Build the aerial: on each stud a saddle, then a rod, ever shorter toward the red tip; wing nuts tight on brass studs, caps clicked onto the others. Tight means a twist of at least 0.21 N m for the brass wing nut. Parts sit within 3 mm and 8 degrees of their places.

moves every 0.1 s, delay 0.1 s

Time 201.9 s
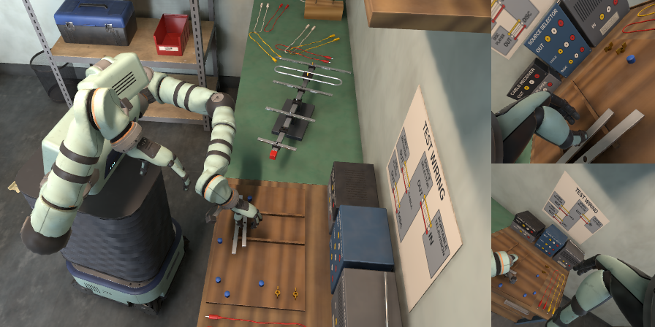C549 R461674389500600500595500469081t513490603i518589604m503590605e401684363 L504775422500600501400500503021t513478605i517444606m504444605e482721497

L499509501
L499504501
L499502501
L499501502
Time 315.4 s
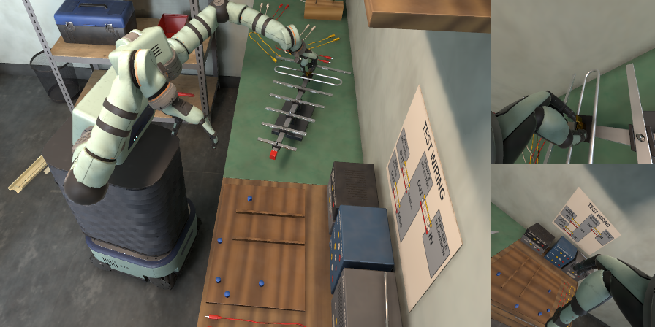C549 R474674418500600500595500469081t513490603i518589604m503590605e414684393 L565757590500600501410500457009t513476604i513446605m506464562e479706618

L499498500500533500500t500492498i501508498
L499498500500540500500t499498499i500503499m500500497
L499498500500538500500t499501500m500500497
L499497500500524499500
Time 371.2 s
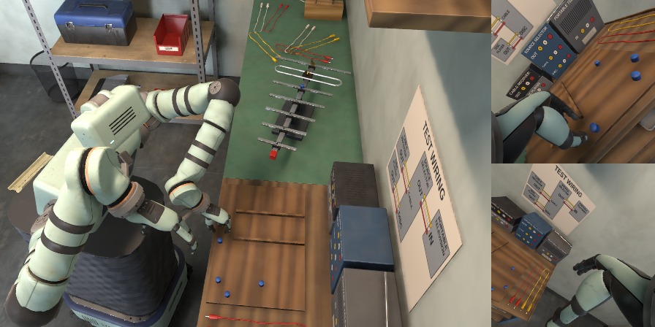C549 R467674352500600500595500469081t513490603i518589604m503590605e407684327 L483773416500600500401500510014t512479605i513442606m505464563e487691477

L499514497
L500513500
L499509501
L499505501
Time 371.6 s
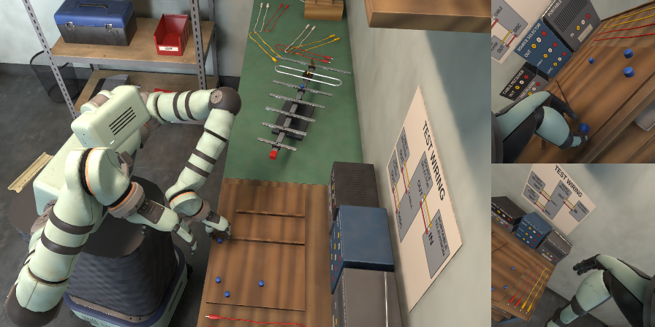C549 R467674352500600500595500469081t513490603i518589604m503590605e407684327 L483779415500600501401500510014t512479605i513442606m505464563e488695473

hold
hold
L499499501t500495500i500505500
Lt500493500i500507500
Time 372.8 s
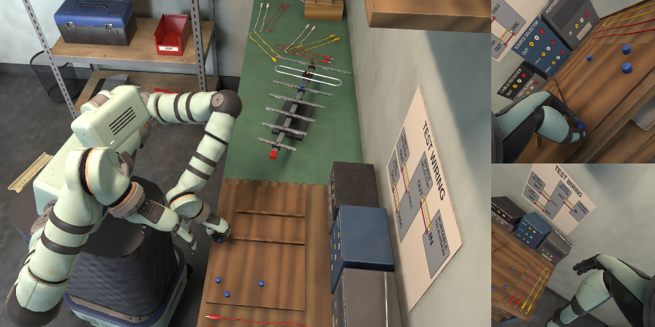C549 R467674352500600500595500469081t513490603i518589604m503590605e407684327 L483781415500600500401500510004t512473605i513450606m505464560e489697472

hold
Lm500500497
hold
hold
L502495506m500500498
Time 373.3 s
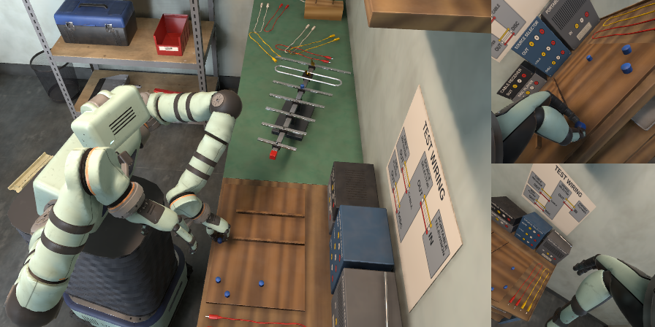C549 R467674352500600500595500469081t513490603i518589604m503590605e407684327 L483781415500600500401500510004t513473605i513450606m505463556e489697472

L505490512
L509483521
L513478530m500499498
L516475537
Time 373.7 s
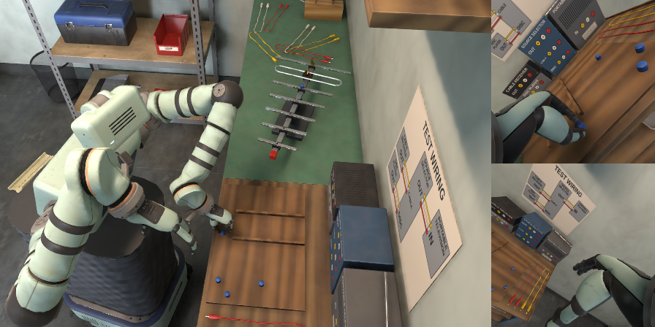C549 R467674352500600500595500469081t513490603i518589604m503590605e407684327 L486776421500600500401500510004t513473605i513450606m505463554e489694479

L518473540
L519472541
L519473541
L519473542
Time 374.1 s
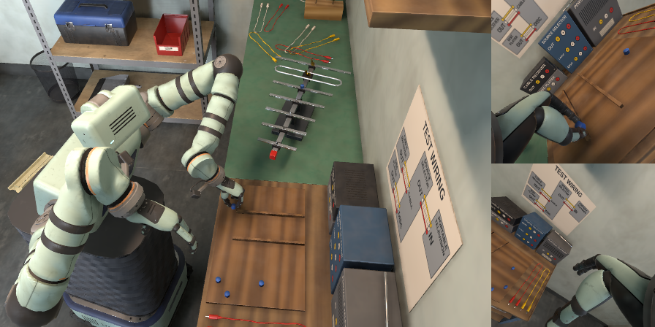C549 R467674352500600500595500469081t513490603i518589604m503590605e407684327 L495765438500600500401500510004t513473605i513450606m505462553e489688503

L520474542
L520478544
L521483545
L522489546
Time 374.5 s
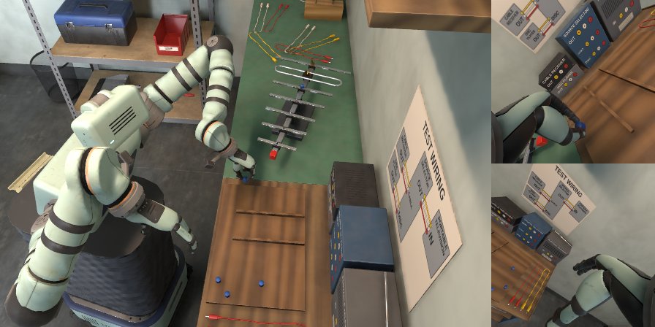C549 R467674352500600500595500469081t513490603i518589604m503590605e407684327 L504755457500600500401500511004t513473605i513450606m505462553e482689529

L522495547
L522498547500499500500
L522498546
L521498546
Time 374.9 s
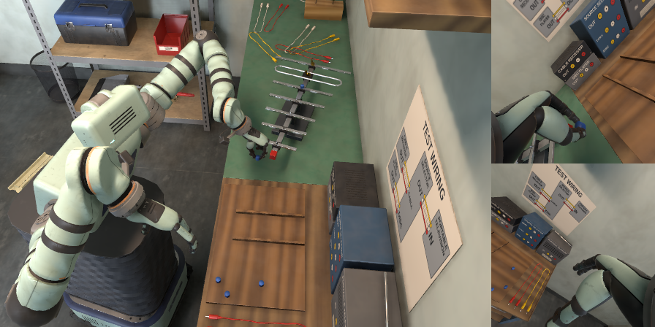C549 R467674352500600500595500469081t513490603i518589604m503590605e407684327 L514753477500600499400500510004t513473605i513450606m505462553e470698550

L521498547
L522499547
L522499546
L521498546
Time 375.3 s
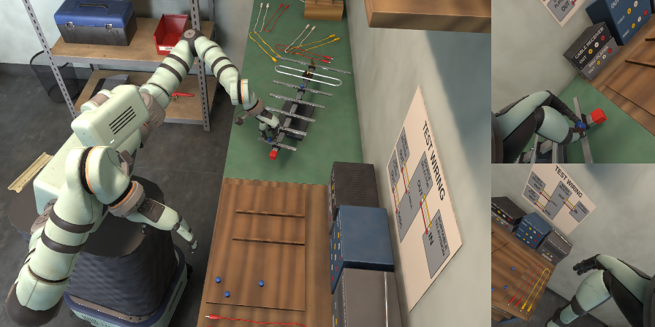C549 R467674352500600500595500469081t513490603i518589604m503590605e407684327 L524754498499600499400499510004t513473605i513450606m505462553e458704561

L521498546
L521498546
L521498546
L521498546
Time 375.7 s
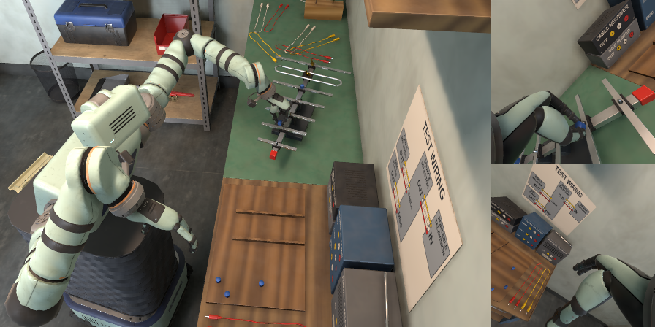C549 R467674352500600500595500469081t513490603i518589604m503590605e407684327 L536753521499600499400499510004t513473605i513450606m505462553e450707565

L522498546
L522499546
L521498544
L518498540
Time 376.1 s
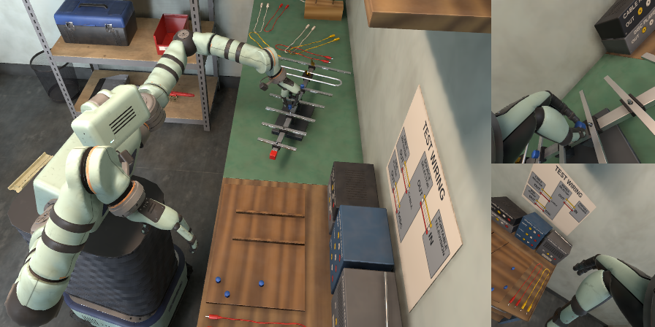C549 R467674353500600500595500469081t513490603i518589604m503590605e407684327 L545754539499600499400499510004t513473605i513450606m505462553e451707565

L515499534
L511501523
L506503513
L502502506
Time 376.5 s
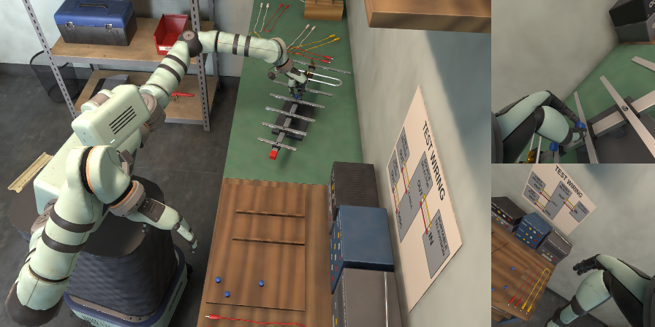C549 R467674353500600500595500469081t513490603i518589604m503590605e407684327 L551754552499600499400499510004t513473605i513450606m505462553e455707563

hold
hold
hold
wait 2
L498497497
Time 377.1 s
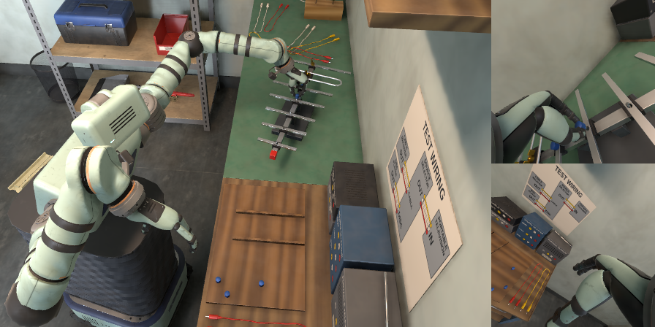C549 R467674353500600500595500469081t513490603i518589604m503590605e407684327 L552755553500600499400500510004t513473605i513450606m505462553e455707563

hold
hold
L499498499
hold
hold
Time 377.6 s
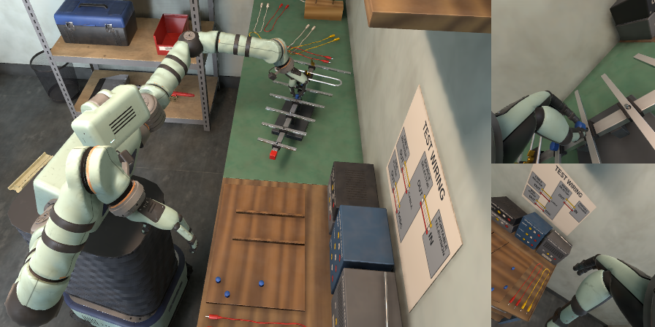C549 R467674353500600500595500469081t513490603i518589604m503590605e407684327 L552755552500600499400500510004t513473605i513450606m505462553e455707563

L498499499
L498500499501500500500
L498501499
L499502499
L499502500
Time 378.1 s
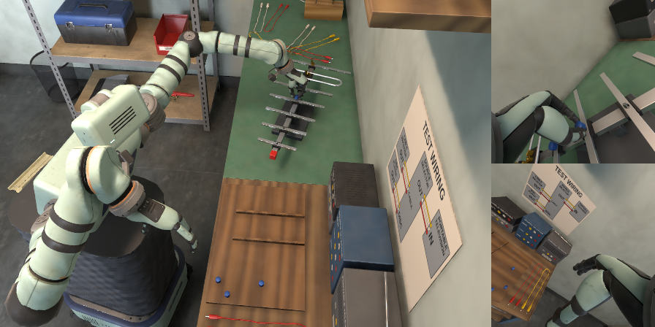C549 R467674353500600500595500469081t513490603i518589604m503590605e407684327 L551756552500600500400500510004t513473605i513450606m505462553e455707563

L499502500
L498502499
L498502499
hold
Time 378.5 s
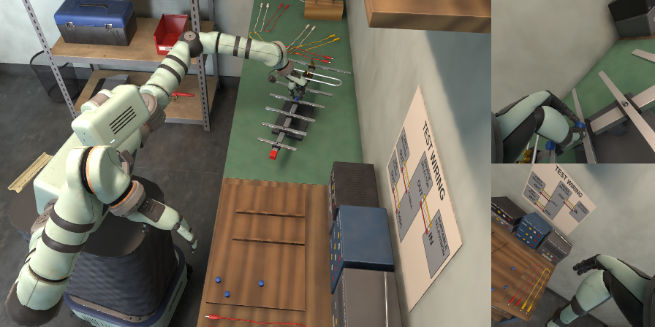C549 R467674353500600500595500469081t513490603i518589604m503590605e407684327 L551758552500600500400500510004t512473605i513450606m505462553e455707563

hold
Lt501493498i501506498
L499498500500500499500t500497499i500502499
L499497500t500501500i500499500
L499495499t500501500i500499500
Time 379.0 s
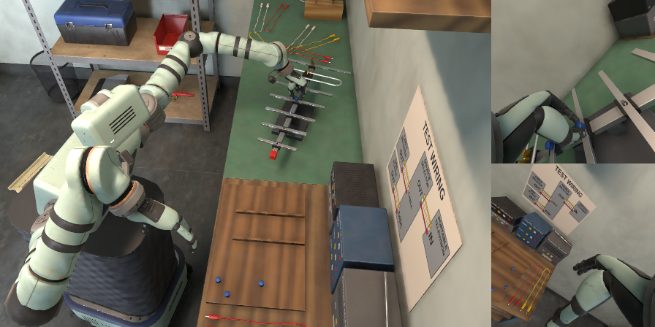C549 R467674353500600500595500469081t513490603i518589604m503590605e407684327 L551758552500600500400500510005t512473605i513449606m505462553e455707563

L499491499t500502500i500499500
L499488500t500502500i500498500
L499490499t500505500i499495500m500500501
L499493499i500494500m500502503
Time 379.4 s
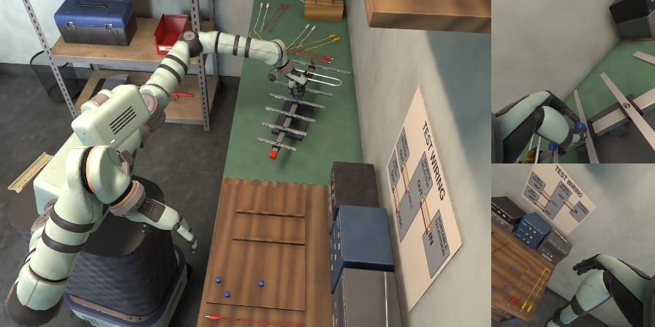C549 R467674353500600500595500469081t513490603i518589604m503590605e407684327 L551755552500600500400500510008t512475605i513448606m505462553e455707563

Li500496500m500502504
Lm500500506
Lt501495500i500505500m500499507
Lt501493500i500507500
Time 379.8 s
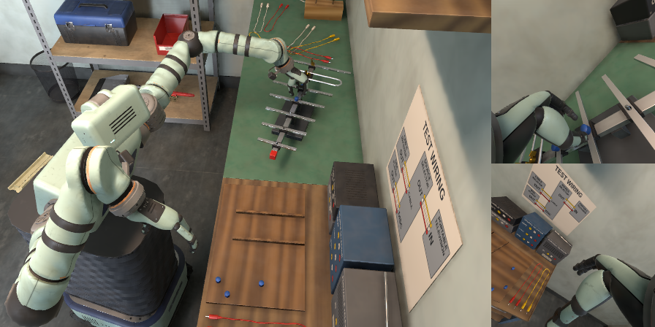C549 R467674353500600500595500469081t513490603i518589604m503590605e407684327 L552754552500600500400500510014t512479605i513442606m505464557e455707563

Li500507500
Lt500494500i501507500m500500501
Lt500495500i501507500
Lt500495499i501507499
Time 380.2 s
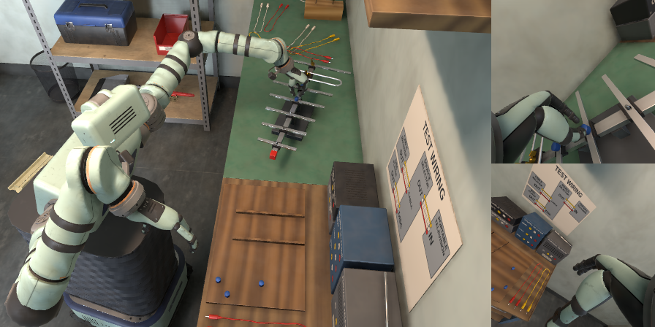C549 R467674353500600500595500469081t513490603i518589604m503590605e407684327 L552754552500600500400500510003t513472605i513450606m505463562e455707563

Lt500494500i501506499
hold
Lt500495500
Lt500491497i501510497m500500499
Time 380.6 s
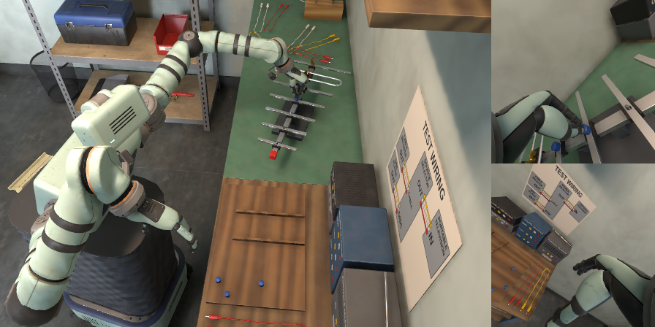C549 R467674353500600500595500469081t513490603i518589604m503590605e407684327 L552754552500600500400500510000t513467605i514456606m505463563e455707563

Lt501489495i502513495m500500497
L498499499t500496498i501505498
Li501505498m500500497
L499500500m500500497
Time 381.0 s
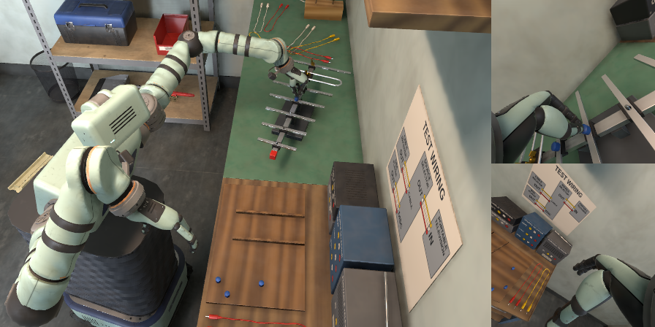C549 R467674353500600500595500469081t513490603i518589604m503590605e407684327 L551754552500600500400500510000t512466604i515457605m505463560e455707563

L499501500
L499502499i501504499
L499503499
L499503499
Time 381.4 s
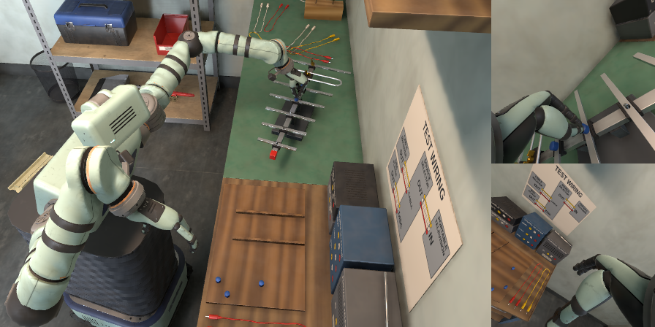C549 R467674353500600500595500469081t513490603i518589604m503590605e407684327 L551756552500600500400500510000t512466604i514457605m505463557e455707563

L499504500t501493498i501508497m500500501
L499504500
L499504500
Lt502492498i501509497m500500501
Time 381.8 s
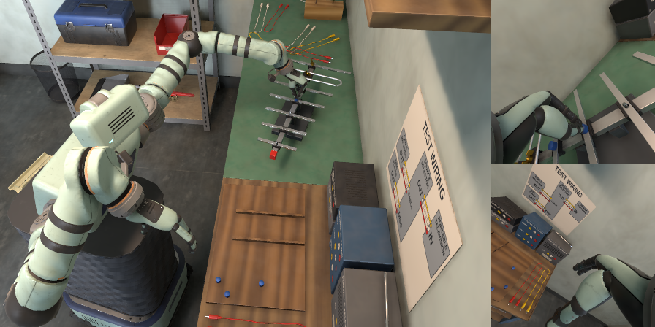C549 R467674352500600500595500469081t513490603i518589604m503590605e407684327 L551756552501600500400501510000t512465604i515457606m505463558e455707563

hold
hold
L500504500
hold
L500500500500501501500i500508497
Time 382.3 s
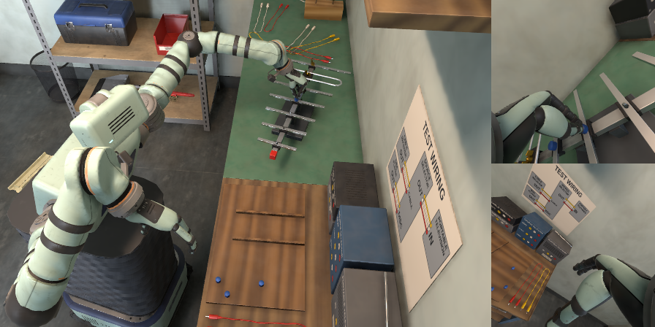C549 R467674352500600500595500469081t513490603i518589604m503590605e407684327 L551756552501600500400501510000t512465605i515458605m505463559e455707563

L499496499
L497496495
L493496488t502495498i501504498
L488496476t501499499i500499500m500500501
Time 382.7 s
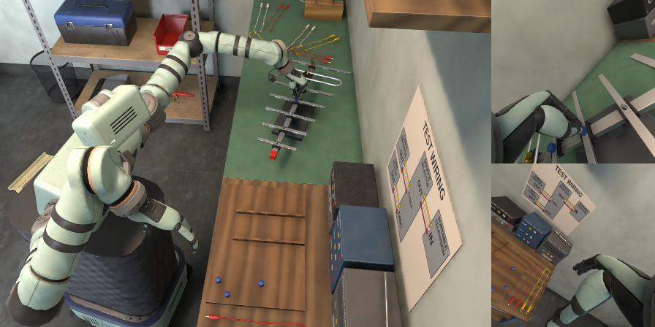C549 R468674353500600500595500469081t513490603i518589604m503590605e407684327 L551756551500600500401499510000t512466605i514458605m505463559e455707563

L485496464t501507500i499489502m500500503
L482498456t501512500i499487501m500500503
L480498451t501511500i498484501
L479498450i499488499m500500501
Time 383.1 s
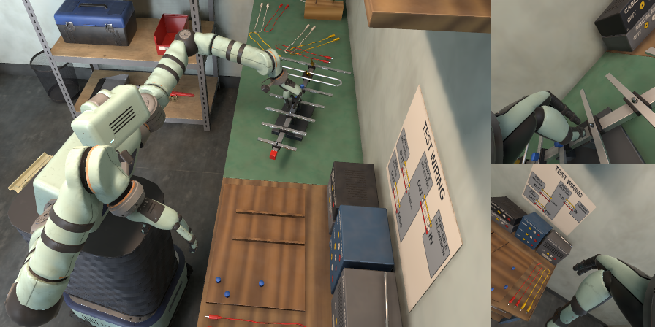C549 R467674352500600500595500469081t513490603i518589604m503590605e407684327 L543755531500600501401500510008t513476605i513448606m505463562e452706565

L479498449i499494499
L479498449
L479498449
L479498449499500501500
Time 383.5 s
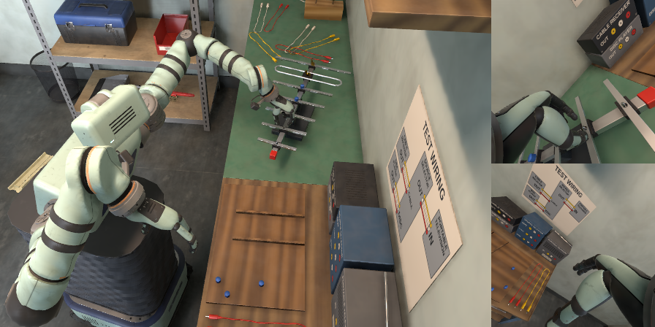C549 R467674352500600500595500469081t513490603i518589604m503590605e407684327 L535755512500600501401500510014t513479605i513442606m505463562e454706563

L479498450
L479498450e525493483
L479498450e528490478
L478497449
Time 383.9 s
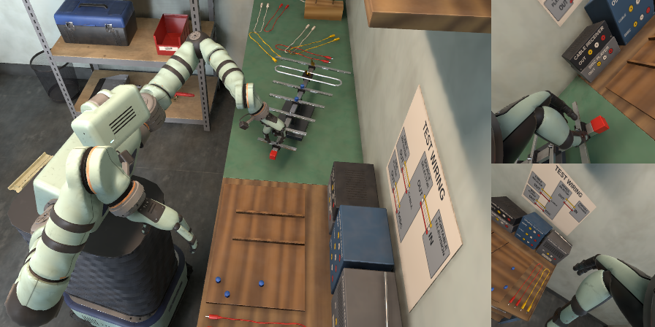C549 R467674352500600500595500469081t513490603i518589604m503590605e407684327 L526755490500600500401500510014t513479605i513442605m505463562e463704558

L479499450
L479503450
L479505450
L479506450e530491455
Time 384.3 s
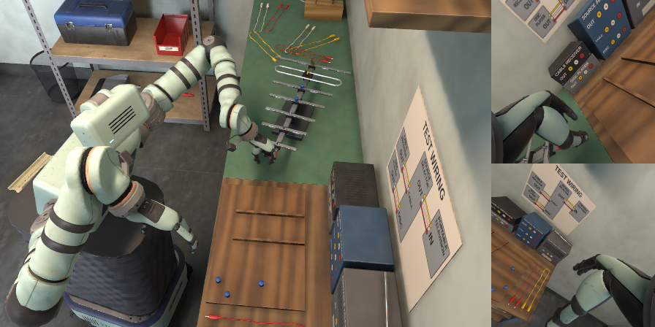C549 R467674352500600500595500469081t513490603i518589604m503590605e407684327 L517756468500600501401500510014t513479605i513442605m505463562e476700545

L479507451e526489450
L479507451
L479507450
L479507451
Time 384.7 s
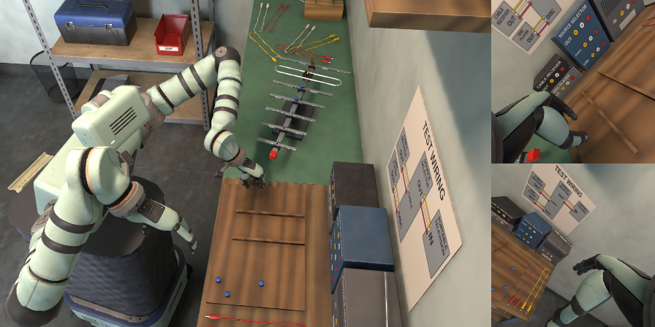C549 R467674352500600500595500469081t513490603i518589604m503590605e407684327 L508760445500600501401500510014t513479605i513442605m505463562e487695523

L479507451
L479507451
L479507451
L479508451
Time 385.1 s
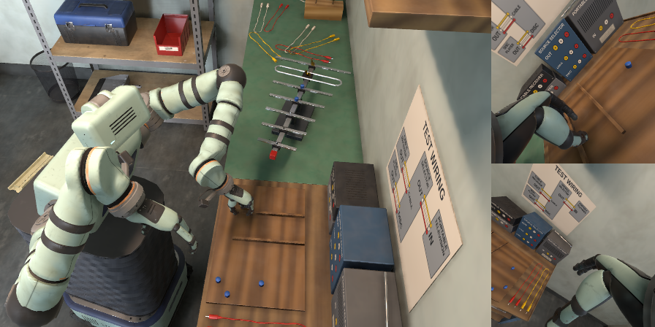C549 R467674352500600500595500469081t513490603i518589604m503590605e407684327 L499763423499600501400499510014t513479605i513442605m505463562e492693497

L480507451
L480507452
L480507453
L482507456
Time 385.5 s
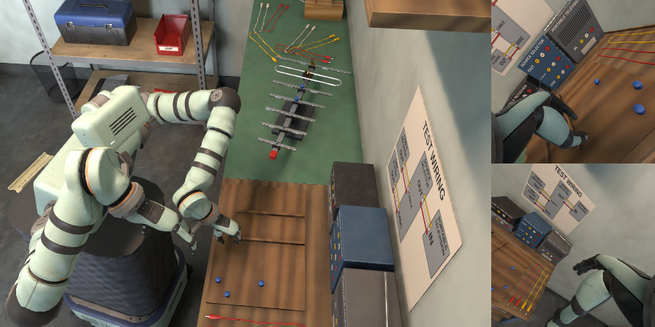C549 R467674352500600500595500469081t513490603i518589604m503590605e407684327 L490768401499600501400499510014t513479605i513442605m505463562e488695473

L484507463
L489506474
L494505485
L498502494
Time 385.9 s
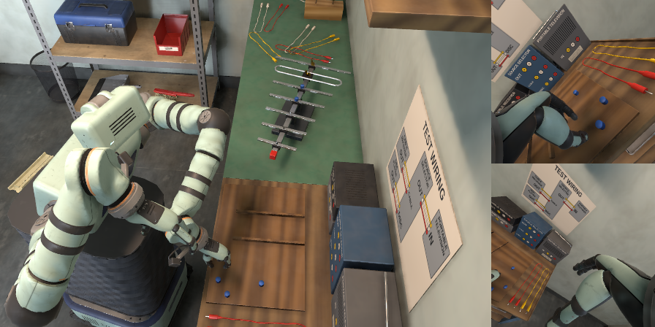C549 R467674352500600500595500469081t513490603i518589604m503590605e407684327 L483771387499600501400499510014t513479605i513442605m505463562e481699456

hold
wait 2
L499498501
hold
L499499502
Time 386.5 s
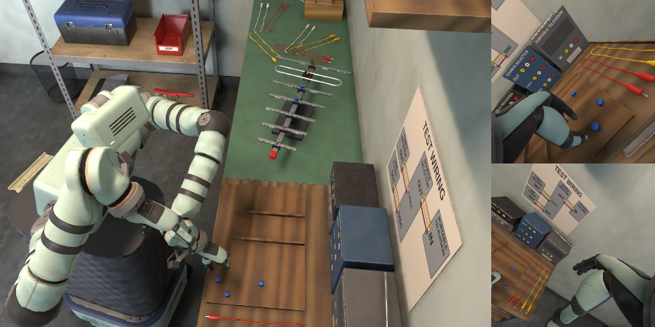C549 R467674352500600500595500469081t513490603i518589604m503590605e407684327 L483772385499600500401499510014t513479605i513442605m505463562e481700455

L500499503
hold
hold
hold
L499500497
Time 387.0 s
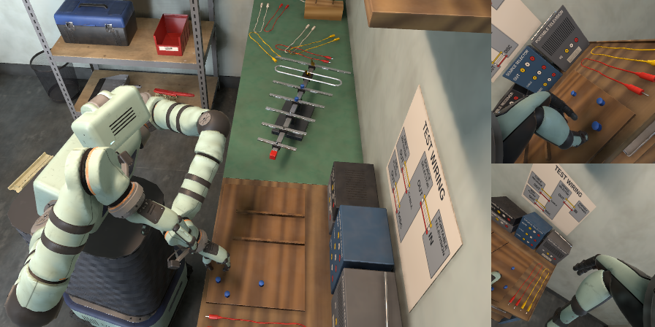C549 R467674352500600500595500469081t513490603i518589604m503590605e407684327 L483772386499600500401499510014t513479605i513442605m505463562e481700455

L498503493
L498508493
L499512495
L500514498
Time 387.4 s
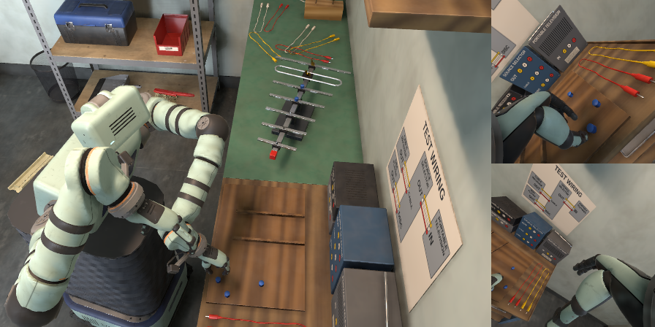C549 R467674352500600500595500469081t513490603i518589604m503590605e407684327 L483774383499600500401499510014t513479605i513442605m505463562e480702453

L499514500499500499500
L499509501
L499505501
hold
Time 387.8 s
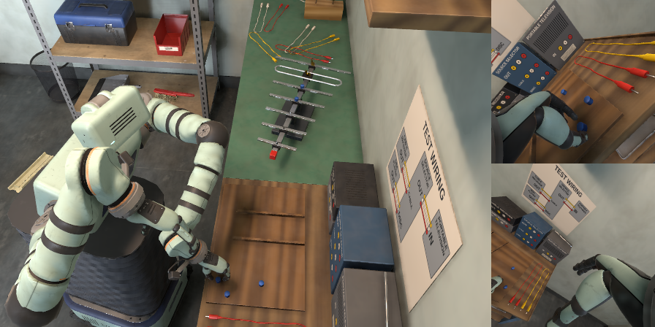C549 R467674352500600500595500469081t513490603i518589604m503590605e407684327 L483781382500600500401500510014t513479605i513442605m505463562e480707451

hold
Lt500496500i500504500
L500499502t500494500i500506500
Lt500494500i500506500
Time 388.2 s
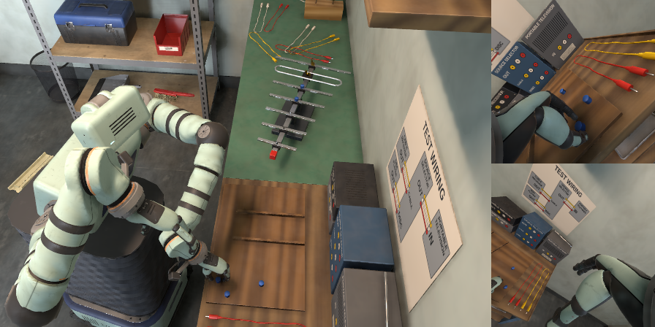C549 R467674352500600500595500469081t513490603i518589604m503590605e407684327 L483781382500600500401500510013t513478605i513443606m505463562e480707451

L499499501t500494500i501506500
Lt500495500i501506500
Lt500498499i501503499
Lt500494497i501507497m500500499
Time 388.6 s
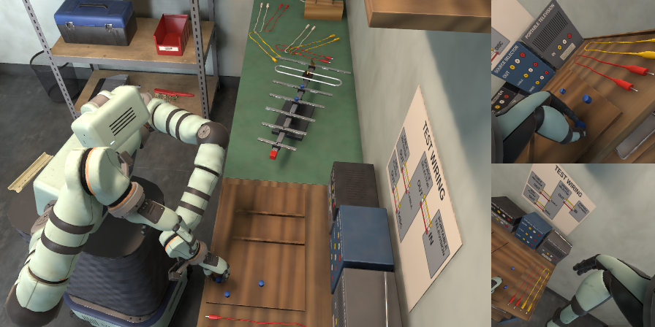C549 R467674352500600500595500469081t513490603i518589604m503590605e407684327 L483781382500600500401500510005t513473605i513448606m505463562e480707451

Lt501491497i501509497m500500497
hold
Lt501493498i501506498m500500497
Lt501496499i501504499m500500497
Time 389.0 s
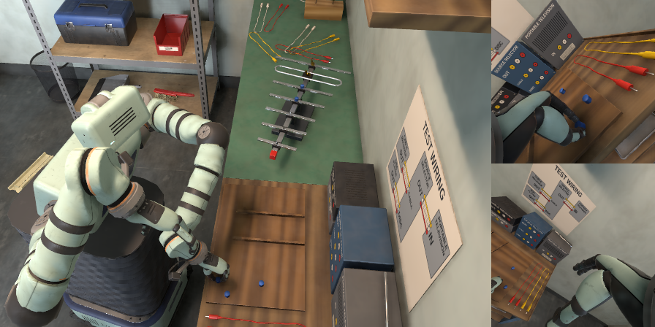C549 R467674352500600500595500469081t513490603i518589604m503590605e407684327 L483781382500600500401500510004t513472604i513449606m505463560e480707451

Li500504499
Lm500500498
Lt500496499
hold
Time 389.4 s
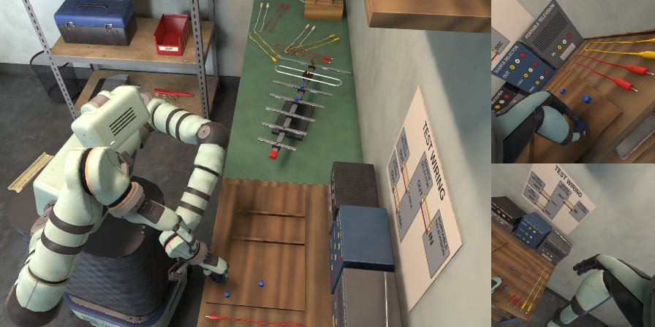C549 R467674352500600500595500469081t513490603i518589604m503590605e407684327 L483781382500600500401500510004t513473604i513449606m505463557e480707451

hold
L502494507
L505489514
L508482524
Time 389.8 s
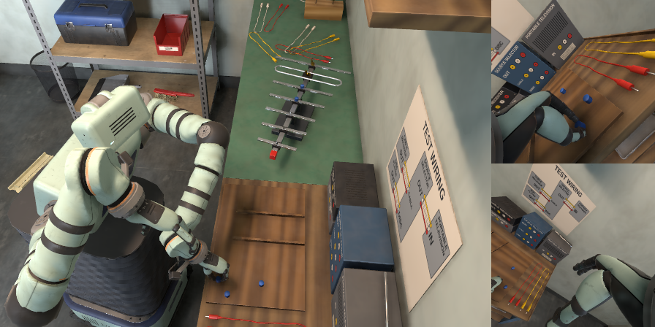C549 R467674352500600500595500469081t513490603i518589604m503590605e407684327 L483781383500600500401500510004t513473604i513449606m505463557e480706452

L512476534
L515473541t500494498i501506498e516483540
L516472544
L517471545t501493498i501507498m500500499
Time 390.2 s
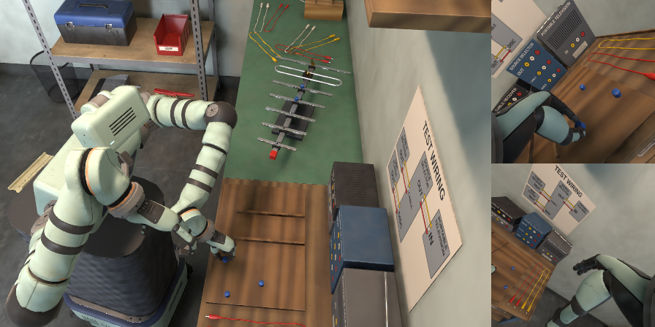C549 R467674352500600500595500469081t513490603i518589604m503590605e407684327 L489772397500600499401501510004t513473604i513449606m505463556e486698465

L517471545t501492498i501508498m500500498
L517472546m500500498
L517474546i501508497m500500498
L518478548t501492498m500499498
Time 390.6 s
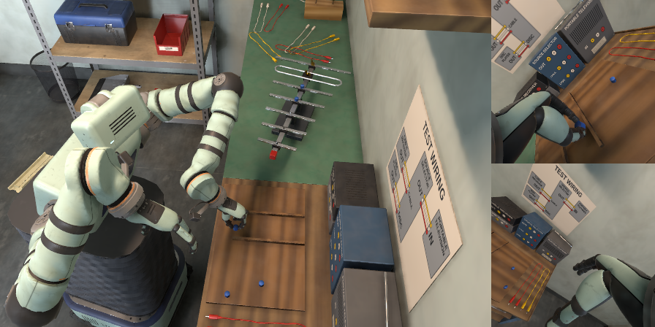C549 R467674352500600500595500469081t513490603i518589604m503590605e407684327 L497760416500600499401500510004t513472604i513449606m505463555e490690488

L519484550
L519492551
L519496552
L519498552
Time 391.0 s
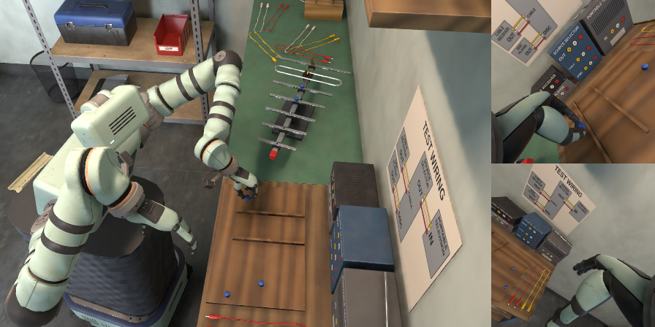C549 R467674352500600500595500469081t513490603i518589604m503590605e407684327 L505753437500600499401500510004t513473604i513450605m505462553e488690513

L520498552
L519499551501500500500
L519499551
L519498550
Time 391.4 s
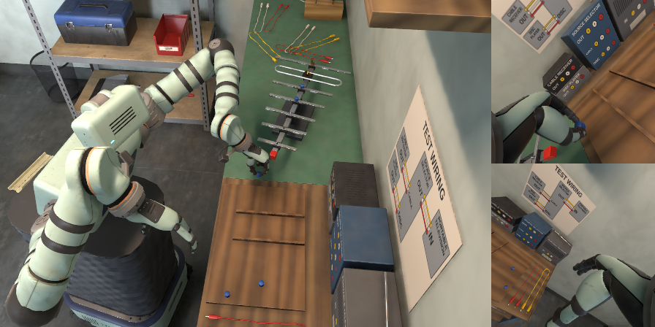C549 R467674352500600500595500469081t513490603i518589604m503590605e407684327 L514753460500600499401500511004t513473604i513450605m505462553e481697537

L519498550
L519499550
L519499551
L519498551
